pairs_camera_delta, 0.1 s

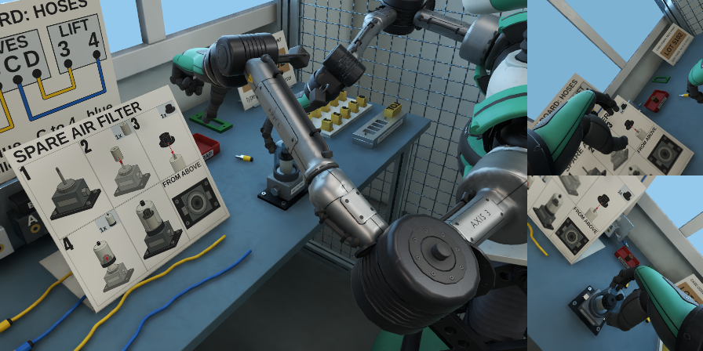R 48 -59 982, 0 83 56, -92 -22 32, 46, tips 11 15 124, 25 75 126, 7 77 126, -10 43 56, -22 42 51. L -108 -126 782, -30 59 75, 39 79 -46, 50, tips 15 -14 125, 23 -79 126, 6 -79 125, -10 -40 66, -21 -39 59. Base. Camera 627, -1 -83 -56

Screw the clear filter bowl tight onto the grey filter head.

R: position x=+1 y=-4 z=-1 rotation rx=+0.1 ry=+0.6 rz=+0.5 grip=+2 thumb thumb_x=+0 thumb_y=-1 thumb_z=+0 index index_x=+0 index_y=+2 index_z=+0 middle middle_x=+0 middle_y=+1 middle_z=+0 ring ring_x=+0 ring_y=+0 ring_z=+0 little little_x=+1 little_y=+0 little_z=+0 | L: position x=+1 y=+0 z=+0 grip=-1 thumb thumb_x=+0 thumb_y=+0 thumb_z=+0 index index_x=+0 index_y=+0 index_z=+0 middle middle_x=+0 middle_y=+1 middle_z=+0 ring ring_x=+0 ring_y=+0 ring_z=+0 little little_x=+0 little_y=+0 little_z=+0
